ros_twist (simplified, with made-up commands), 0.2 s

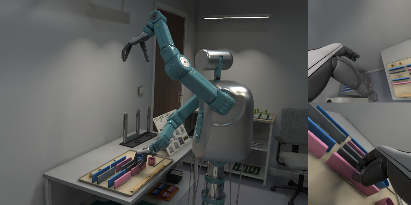R 466 -5 51, 19 -8 -98, 90 -39 21, 4, tips 16 39 123, 22 59 124, 4 58 123. L 478 184 705, 0 0 -100, -100 0 0, 96, tips 15 12 123, 21 -106 124, 4 -106 125. Base. Camera 302 1581 750, 5 -98 -18, -100 -6 4

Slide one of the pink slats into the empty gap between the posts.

right_twist: {linear: {x: 0.000, y: 0.000, z: 0.000}, angular: {x: 0.00, y: 0.00, z: 0.00}}
right_gripper: {position: 0.000}
right_thumb: {thumb_x: -0.005, thumb_y: -0.002, thumb_z: 0.003}
right_index: {index_x: 0.000, index_y: 0.000, index_z: 0.000}
right_middle: {middle_x: 0.000, middle_y: 0.000, middle_z: 0.000}
left_twist: {linear: {x: 0.000, y: 0.000, z: 0.000}, angular: {x: 0.00, y: 0.00, z: 0.00}}
left_gripper: {position: 0.096}
left_thumb: {thumb_x: 0.000, thumb_y: 0.000, thumb_z: 0.000}
left_index: {index_x: 0.000, index_y: 0.000, index_z: 0.000}
left_middle: {middle_x: 0.000, middle_y: 0.000, middle_z: 0.000}
cmd_vel: {linear: {x: 0.000, y: 0.000}, angular: {z: 0.00}}
